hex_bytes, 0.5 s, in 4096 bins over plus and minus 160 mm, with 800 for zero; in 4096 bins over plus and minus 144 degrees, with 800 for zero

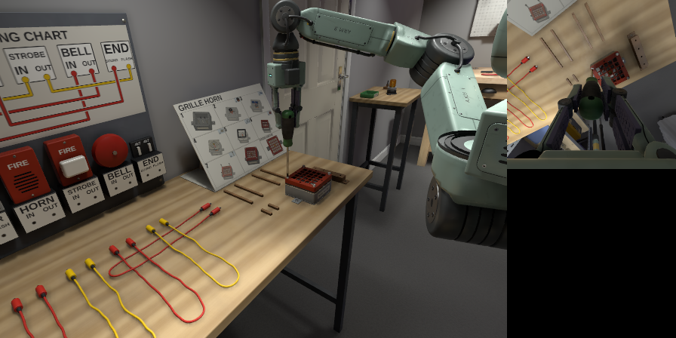R 76 216 737, 0 100 0, 95 0 31, 31. Base. Camera 449, -3 44 90, 100 6 0

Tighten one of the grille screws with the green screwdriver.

82181A802804804B89D15800800800
